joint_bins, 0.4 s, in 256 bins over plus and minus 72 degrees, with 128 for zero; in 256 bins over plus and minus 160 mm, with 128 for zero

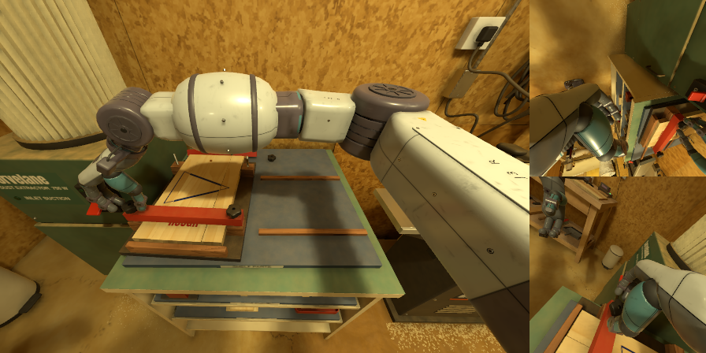R joints 128 4 -89 99 86 -55 10, 558 351 910, 0 0 -100, 5 100 0, 49, tips 21 25 153, 30 96 154, 6 92 155. L joints 109 140 -97 130 147 -60 83, 297 474 912, 51 -86 0, 0 0 100, 45, tips 21 -25 153, 30 -90 154, 6 -90 155. Torso joints 296. Base. Head 0 40. Camera 259 0 1255, 77 0 -64, 0 -100 0

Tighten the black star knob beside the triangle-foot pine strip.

128 128 128 128 128 128 128 89 128 131 128 128 124 128 128 124 128 128 128 128 128 128 128 128 97 128 128 128 128 128 128 128 128 128 128 128 128 128 128 128
